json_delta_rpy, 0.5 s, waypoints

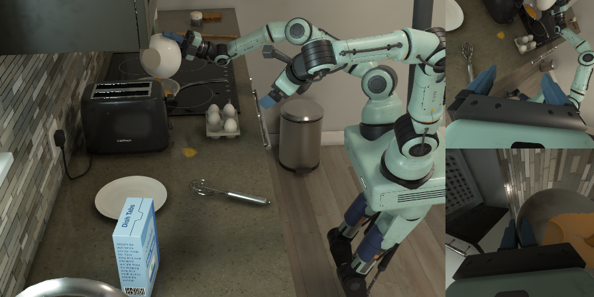R 686 -369 243, 89 18 41, 43 -7 -90, 14. L 373 208 307, 31 -68 -67, -61 -68 40, 94. Camera 556 1459 924, -3 -85 -53, -100 5 -2

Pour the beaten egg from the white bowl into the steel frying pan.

{"right": {"position": {"x": 1.0, "y": 0.0, "z": 0.5}, "rotation": {"roll": 0.2, "pitch": -0.4, "yaw": 0.0}, "grip": 0.00}, "left": {"position": {"x": 0.3, "y": 0.1, "z": -0.2}, "rotation": {"roll": 0.1, "pitch": 0.0, "yaw": 0.0}}}
